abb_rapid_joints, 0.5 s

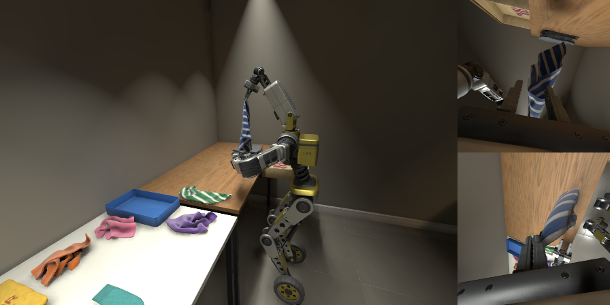R joints 147 30 -85 68 -63 112 -63, 390 -156 1390, 43 17 -89, -81 -36 -46, 2. L joints 87 71 -108 131 8 28 -119, 321 57 1031, 5 -100 -5, 100 5 3, 40. Torso joints 381. Base. Camera -61 1247 1430, 38 -88 -29, -92 -38 -3
T_ROB_R: MoveAbsJ [147.4,29.8,-84.6,68.1,-62.9,111.8,-63.5], vmax, fine, tool0;
T_ROB_R: g_MoveTo 1.9;
T_ROB_L: MoveAbsJ [86.6,71.5,-107.7,130.8,7.7,28.0,-118.6], vmax, fine, tool0;
T_ROB_L: g_MoveTo 40.1;
Set_torso [381.3];
Set_base [0.0,0.0,0.0];

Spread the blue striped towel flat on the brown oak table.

T_ROB_R: g_MoveTo 0.5;
T_ROB_L: MoveAbsJ [69.2,59.5,-93.8,129.8,21.4,20.7,-134.4], vmax, fine, tool0;
Set_base [-0.1,0.0,0.0];
